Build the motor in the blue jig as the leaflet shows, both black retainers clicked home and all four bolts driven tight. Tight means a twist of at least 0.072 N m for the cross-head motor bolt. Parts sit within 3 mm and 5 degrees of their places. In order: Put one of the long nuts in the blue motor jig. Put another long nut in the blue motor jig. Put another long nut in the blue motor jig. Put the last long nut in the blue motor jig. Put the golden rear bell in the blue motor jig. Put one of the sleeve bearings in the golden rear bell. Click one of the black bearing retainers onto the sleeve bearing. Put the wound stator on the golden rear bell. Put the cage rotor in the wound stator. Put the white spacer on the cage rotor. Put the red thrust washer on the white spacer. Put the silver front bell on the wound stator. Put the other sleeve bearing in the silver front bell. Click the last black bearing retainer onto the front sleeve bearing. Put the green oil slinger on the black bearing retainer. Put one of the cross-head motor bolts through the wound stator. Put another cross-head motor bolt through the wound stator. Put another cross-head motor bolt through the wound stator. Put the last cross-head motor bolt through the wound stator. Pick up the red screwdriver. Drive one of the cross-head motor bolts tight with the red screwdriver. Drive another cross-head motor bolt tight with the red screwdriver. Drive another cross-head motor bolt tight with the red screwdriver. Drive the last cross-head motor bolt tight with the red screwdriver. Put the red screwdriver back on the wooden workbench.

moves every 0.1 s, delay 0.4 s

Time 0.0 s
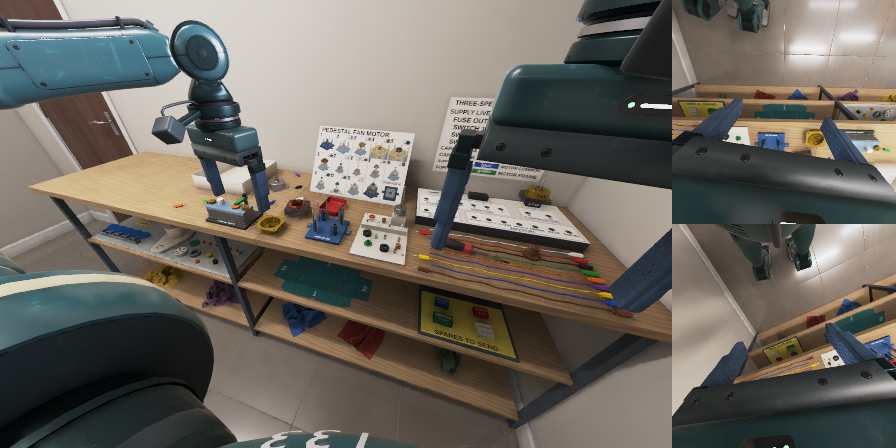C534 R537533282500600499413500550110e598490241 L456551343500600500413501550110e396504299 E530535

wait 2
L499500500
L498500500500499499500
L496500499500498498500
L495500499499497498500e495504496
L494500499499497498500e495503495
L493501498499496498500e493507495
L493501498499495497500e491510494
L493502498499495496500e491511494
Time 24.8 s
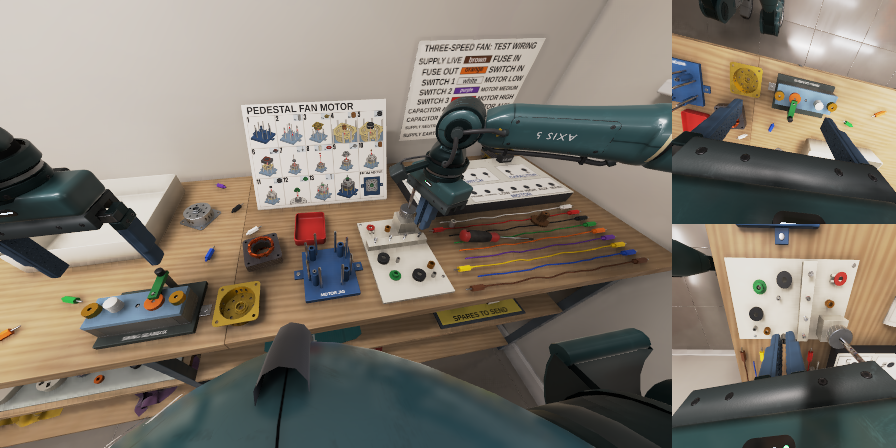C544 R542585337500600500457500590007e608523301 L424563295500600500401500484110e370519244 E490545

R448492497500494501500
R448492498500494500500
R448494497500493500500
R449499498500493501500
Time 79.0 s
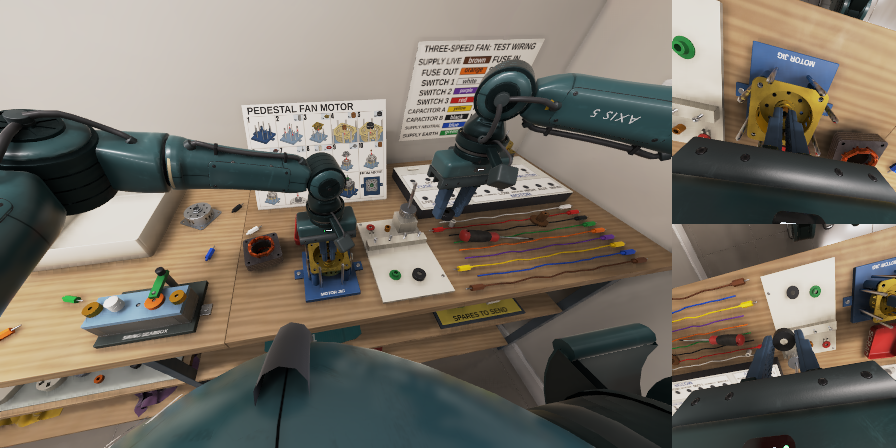C544 R555576333500600500402500482029e617524292 L496605330501600502401501483006e428529303 E490545

R476488497 L485450492e481471490
R462496496 L473456487e470471485
R452506497 L463465483
R448511496e463490530 L456474480
R448512496e462492528 L453479478
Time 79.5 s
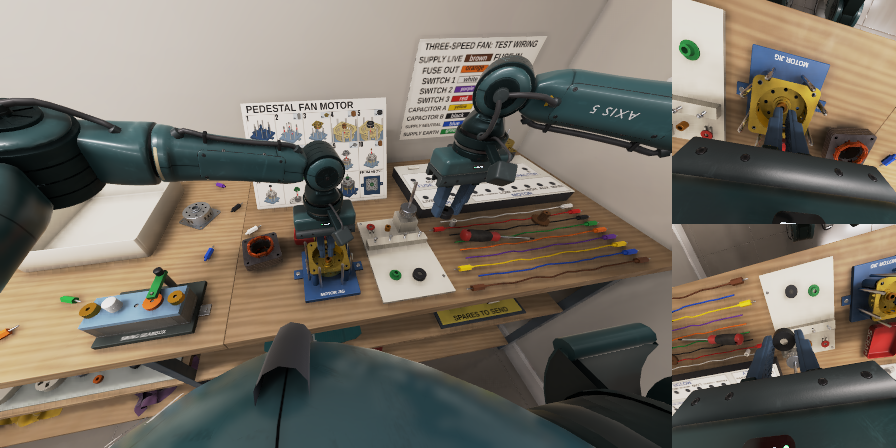C544 R552573333500600500402500482029e614522294 L494594327500600500401500483006e423521300 E490545

R449513496e460496526 L452481478
R449515496e459499524 L452482478
R451519496e457503522 L452482477
R453523496e458506519 L452482477
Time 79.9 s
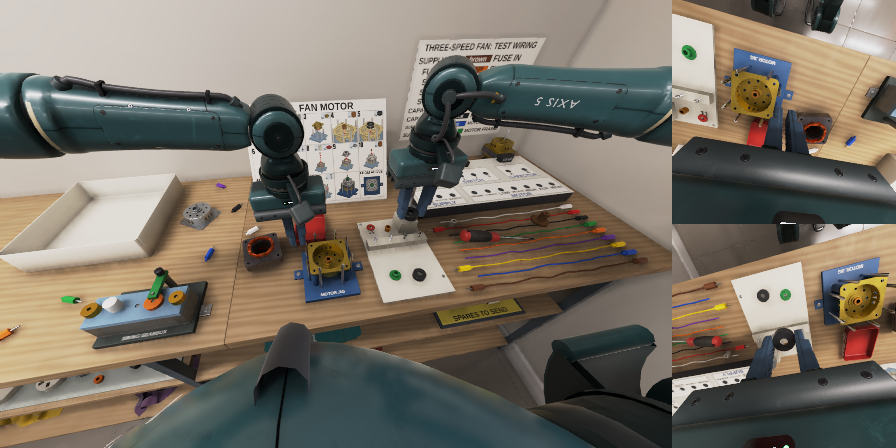C544 R531576331501600500402501482029e599518307 L477580319500600500401500483006e405514290 E490545

R458530496 L452482478
R465536497 L452482478
R478538498 L452483478
R490534499 L453484478500500501500
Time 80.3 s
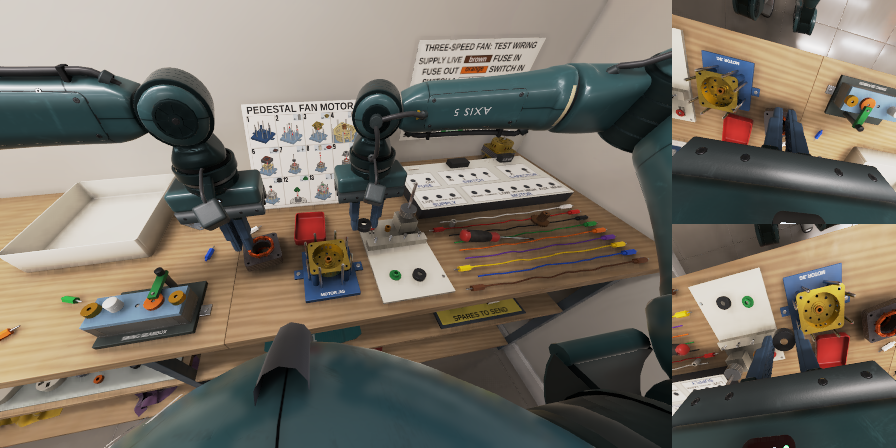C544 R510583329501600500402501482029e580519317 L457572310501600500401501483006e387513273 E490545

R497523500 L458491480
R500512501 L466499484e486512465
R500505500 L480502491
hold
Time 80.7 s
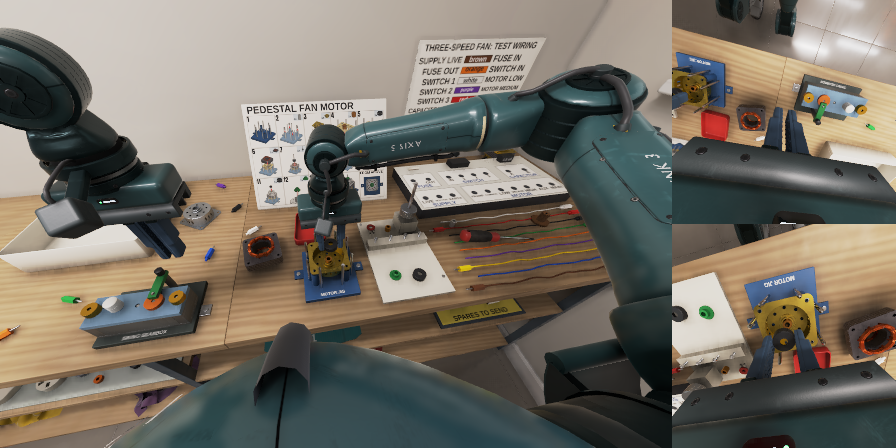C544 R497598328501600500402501482029e569527321 L436564300501600500401501483006e373517253 E490545

hold
hold
hold
hold
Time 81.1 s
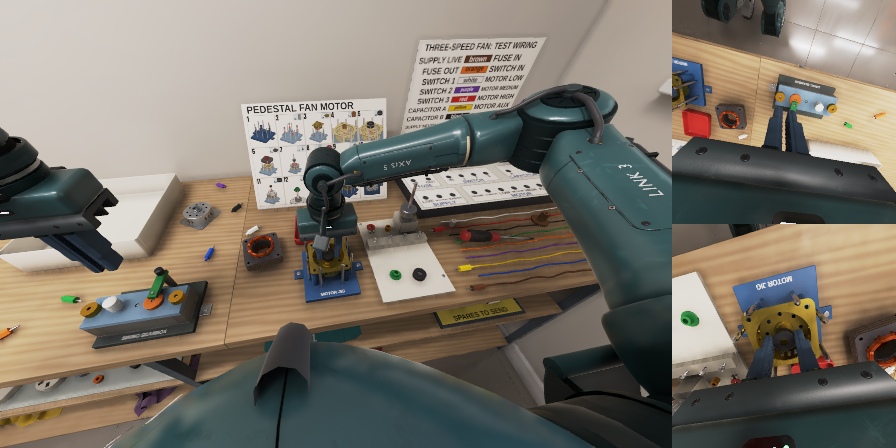C544 R496603328500600500402500482029e568528321 L424563295500600500401500483006e370521244 E490545

R501502500
R501504499
R500505498
R499504499
R500504500
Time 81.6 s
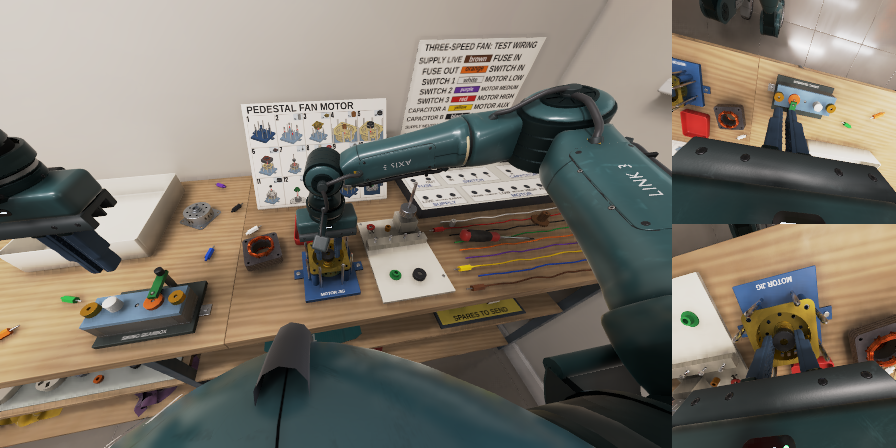C544 R496603328500600500402500482029e568528321 L424563295500600500401500483006e370520244 E490545

R500504500
R500504500
R500500500
hold
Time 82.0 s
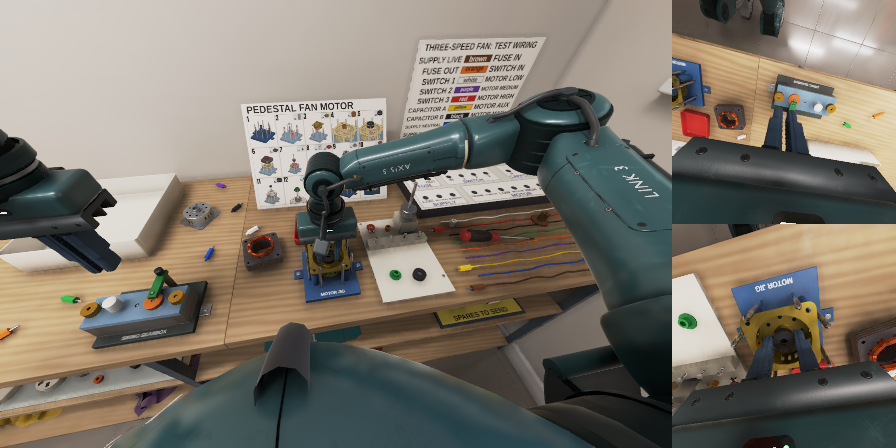C544 R496605327500600500402500482029e568529321 L424563295500600500401500483006e370520244 E490545

hold
hold
hold
hold
hold
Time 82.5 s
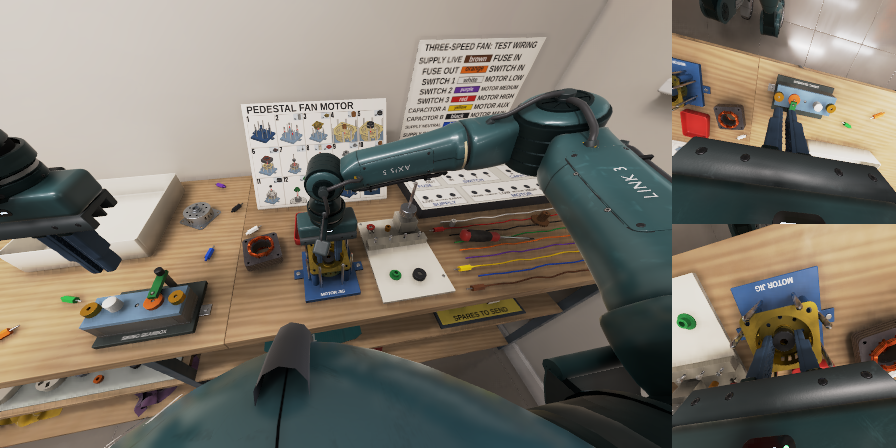C544 R496605328500600500402500482029e568529321 L424563295500600500401500483006e370520244 E490545

R500501501
R499501501
R499501500
R499501499
R500501498
R501501498
R502501499
R501500501
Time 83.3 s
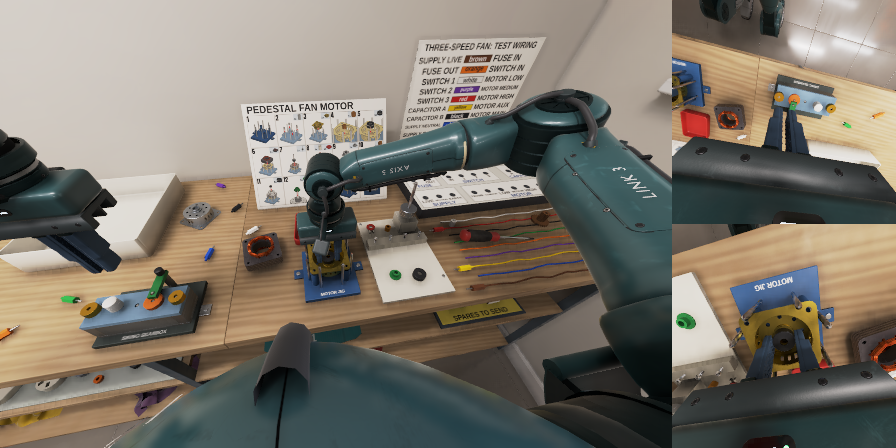C544 R496605328500600500402500482029e568529321 L424563295500600500401500483006e370520244 E490545

R500500502
R499500502
R498500501
R499500500
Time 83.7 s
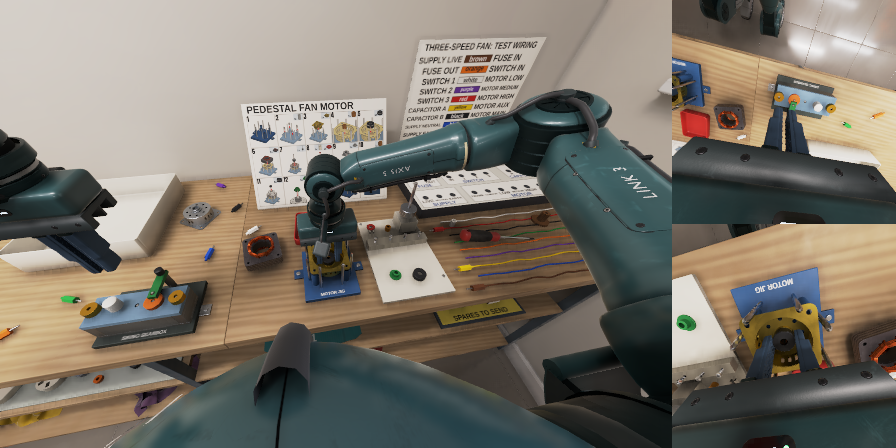C544 R497606327500600500402500482029e569530321 L424563295500600500401500483006e370520244 E490545

R500500499
hold
hold
hold
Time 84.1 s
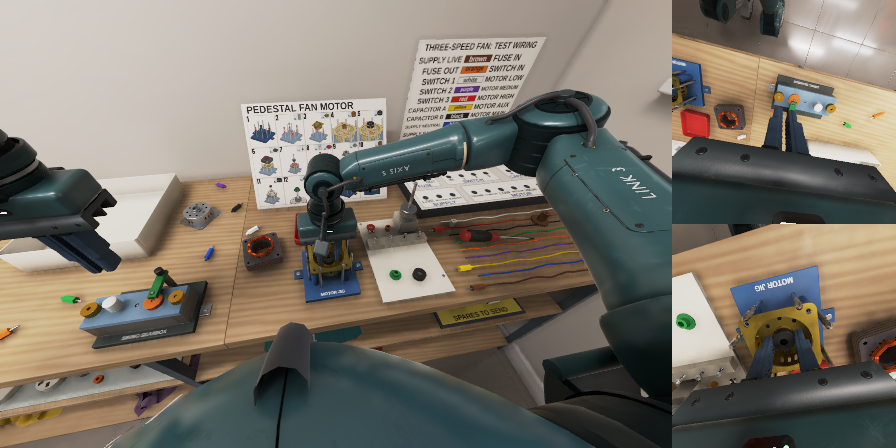C544 R496606328500600500402500482029e568530321 L424563295500600500401500483006e370520244 E490545

R500501500
R501503500
R501503500
R500500500
hold
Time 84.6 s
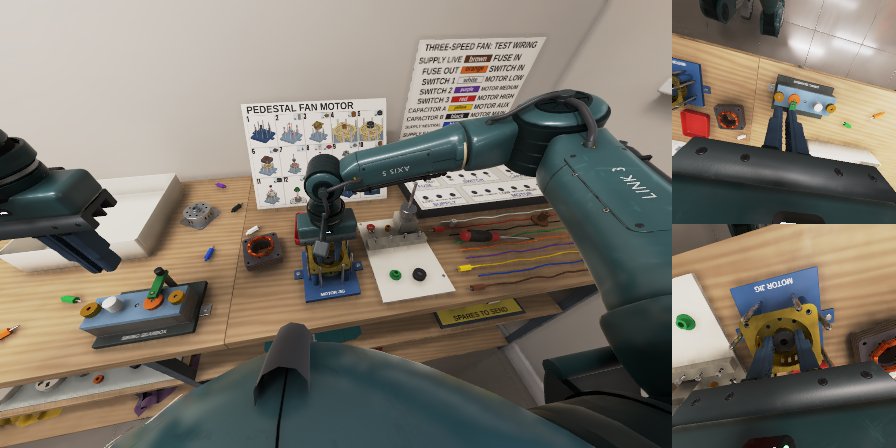C544 R496606327500600500402500482029e568530321 L424563295500600500401500483006e370520244 E490545

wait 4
R501503500
R501506499
R502509499
R502512498
hold
hold
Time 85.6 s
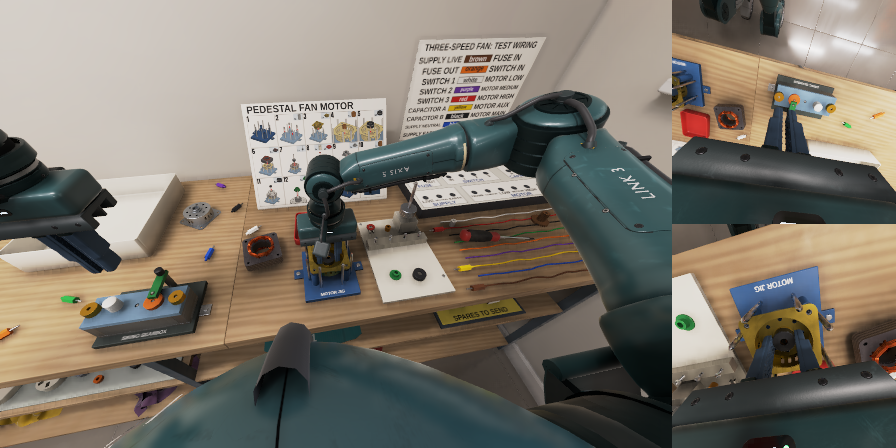C544 R496606328500600500402500482029e568530322 L424563295500600500401500483006e370520244 E490545

hold
R501506499
R501502500498500499510
R501501500499500499508
